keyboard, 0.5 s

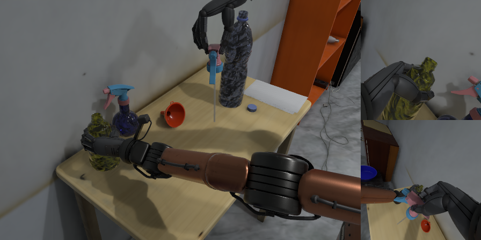R 76 300 597, 0 96 -29, -99 4 12, 12, tips 13 27 106, 17 52 107, 2 51 107, -10 69 102. L -204 580 661, -39 17 91, 92 0 39, 46, tips 13 -12 104, 17 -69 105, 3 -72 105, -10 -78 102. Camera 1421, 2 63 77, 100 -3 0

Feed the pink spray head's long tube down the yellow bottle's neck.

R> x12 L> d72 r3 s8 x15
